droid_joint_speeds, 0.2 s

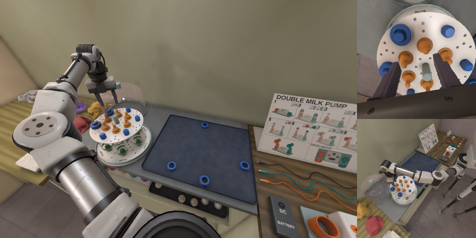R joints -58 105 87 53 -100 -101 -16, 807 327 256, 1 1 -100, 33 -94 0, 55. Torso joints 687. Base. Camera 254 -2 626, 75 -2 -66, -3 -100 0

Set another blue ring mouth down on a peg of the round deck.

[-0.50, 0.07, -0.20, 1.25, -0.24, 0.03, -0.60, 0.47, 0.004, 0.000, 0.000, 0.00]
